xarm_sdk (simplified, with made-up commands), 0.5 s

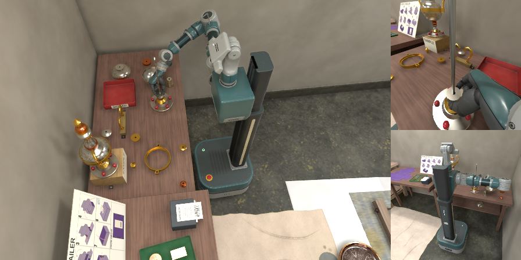R 377 -232 809, -16 55 -82, 95 30 1, 12, tips 15 28 124, 15 63 126, 7 45 63, -10 43 56, -22 41 51. Base. Camera 351 858 2165, -9 -51 -86, -99 17 0
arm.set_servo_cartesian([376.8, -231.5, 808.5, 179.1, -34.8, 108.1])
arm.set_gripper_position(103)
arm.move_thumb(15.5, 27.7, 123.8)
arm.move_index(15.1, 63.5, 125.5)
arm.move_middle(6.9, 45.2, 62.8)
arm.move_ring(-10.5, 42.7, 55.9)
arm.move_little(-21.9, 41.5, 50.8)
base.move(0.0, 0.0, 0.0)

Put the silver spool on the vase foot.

arm.set_servo_cartesian([376.3, -232.9, 788.7, 179.4, -34.5, 107.9])
arm.set_gripper_position(0)
arm.move_thumb(16.2, 41.1, 120.2)
arm.move_index(17.5, 47.2, 120.2)
arm.move_middle(6.9, 44.7, 63.2)
arm.move_ring(-10.7, 42.9, 55.7)
arm.move_little(-21.4, 41.4, 50.7)
